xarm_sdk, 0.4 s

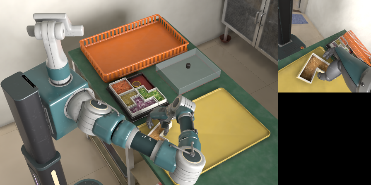R 364 -165 49, -1 0 -100, -19 98 0, 59, tips 15 10 124, 24 84 125, 6 84 126, -10 40 66, -21 39 60. Base. Camera -368 -899 1338, 46 53 -72, 74 -67 -2
arm.set_servo_cartesian([364.3, -165.3, 49.2, -180.0, -0.7, -169.1])
arm.set_gripper_position(521)
arm.move_thumb(15.1, 9.8, 124.3)
arm.move_index(23.6, 83.6, 125.3)
arm.move_middle(6.0, 83.8, 125.6)
arm.move_ring(-9.9, 40.0, 66.1)
arm.move_little(-21.4, 39.5, 59.7)
base.move(0.0, 0.0, 0.0)

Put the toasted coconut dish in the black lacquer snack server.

arm.set_servo_cartesian([364.9, -165.2, 41.1, -180.0, -0.6, -169.2])
arm.set_gripper_position(301)
arm.move_thumb(15.1, 23.8, 124.4)
arm.move_index(23.6, 70.0, 125.3)
arm.move_middle(6.0, 70.2, 125.2)
arm.move_ring(-9.9, 41.0, 66.1)
arm.move_little(-21.4, 38.5, 59.7)
base.move(-0.1, -0.1, 0.0)
